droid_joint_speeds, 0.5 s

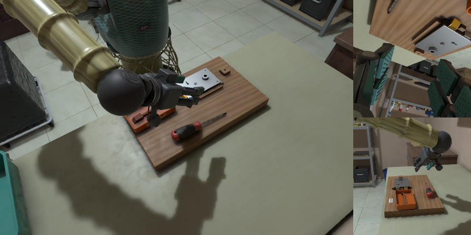R joints 137 19 30 83 17 -74 72, 774 -27 194, -32 70 -63, -90 -43 -2, 56. Torso joints 411. Base. Camera 1142 -180 640, -54 17 -82, 38 92 -6

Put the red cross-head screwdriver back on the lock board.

[0.01, -0.01, 0.00, 0.00, -0.02, -0.01, 0.00, 0.50, 0.000, 0.000, 0.000, 0.000]
